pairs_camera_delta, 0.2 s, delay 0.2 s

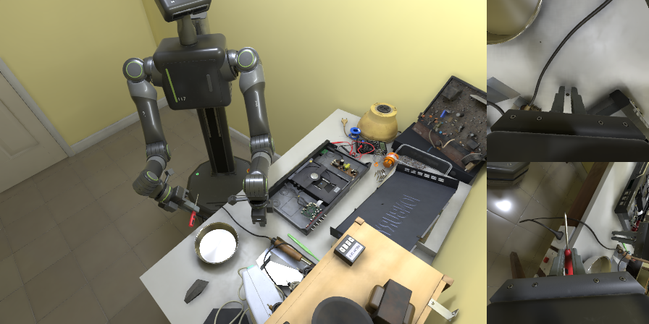R -185 181 968, 67 53 52, 74 -41 -53, 14. L 71 217 943, 16 69 71, 9 -72 69, 12. Camera 846, -9 -69 -72

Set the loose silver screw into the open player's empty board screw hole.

R: position x=+0 y=+0 z=+0 rotation rx=-0.1 ry=+0.0 rz=+0.0 grip=-13 | L: position x=+0 y=+0 z=+0 rotation rx=+0.2 ry=-0.1 rz=+0.1 grip=-7
